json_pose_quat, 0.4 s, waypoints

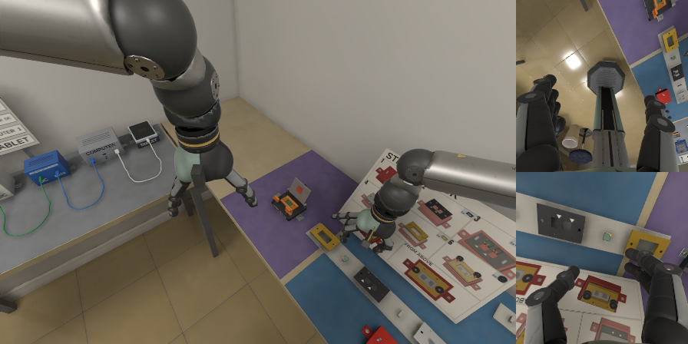R 458 -315 947, 1 2 -100, 57 82 2, 68, tips 0 -44 145, 23 42 147, 0 42 147, -23 103 129. L 402 85 1225, 0 0 -100, 0 -100 0, 126, tips 0 76 145, 23 -74 147, 0 -74 147, -23 -74 147. Base. Camera 136 -2 1582, 69 0 -72, 0 -100 0
{"right": {"position": [0.458, -0.315, 0.947], "rotation": [0.004, 0.301, 0.953, 0.010], "gripper": 0.068, "thumb": [0.000, -0.044, 0.145], "index": [0.023, 0.042, 0.147], "middle": [0.000, 0.042, 0.147], "ring": [-0.023, 0.103, 0.129]}, "left": {"position": [0.402, 0.085, 1.225], "rotation": [0.000, -1.000, 0.000, 0.002], "gripper": 0.126, "thumb": [0.000, 0.076, 0.145], "index": [0.023, -0.074, 0.147], "middle": [0.000, -0.074, 0.147], "ring": [-0.023, -0.074, 0.147]}, "base": [0.000, 0.000, 0.000]}

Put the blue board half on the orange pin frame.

{"right": {"position": [0.381, -0.399, 0.947], "rotation": [-0.001, 0.286, 0.958, 0.011], "thumb": [0.000, -0.043, 0.145], "index": [0.023, 0.041, 0.147], "middle": [0.000, 0.043, 0.147], "ring": [-0.023, 0.103, 0.128]}}
